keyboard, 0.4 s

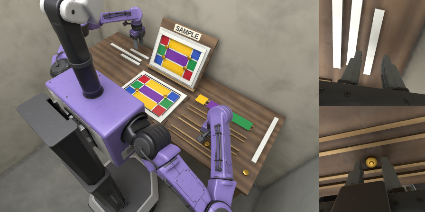R 229 789 408, -1 100 0, 77 0 -64, 38. L -135 742 1099, 0 100 0, 63 0 78, 38. Base. Camera 819, 0 79 62, 100 0 0

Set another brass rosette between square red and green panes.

R> f7
